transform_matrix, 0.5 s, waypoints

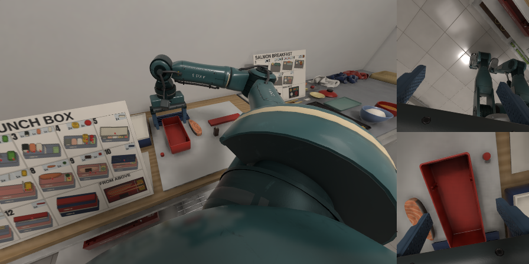R 420 -338 112, 1 0 -100, 52 85 1, 98. L 273 330 224, 0 0 -100, 0 -100 0, 110. Base. Head -53 42. Camera 80 -67 441, 45 -59 -67, -80 -60 0
right matrix: -0.852 0.523 0.008 0.420 0.523 0.852 0.005 -0.338 -0.004 0.008 -1.000 0.112; gripper: 0.098
left matrix: 1.000 0.001 0.000 0.273 0.001 -1.000 -0.001 0.330 0.000 0.001 -1.000 0.224; gripper: 0.110
base: 0.000 0.000 0.000
head: -0.927 0.733

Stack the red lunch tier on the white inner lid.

right matrix: -0.849 0.528 0.005 0.391 0.528 0.849 0.009 -0.332 0.001 0.011 -1.000 0.099
left matrix: 1.000 0.000 0.000 0.273 0.000 -1.000 0.000 0.330 0.000 0.000 -1.000 0.223
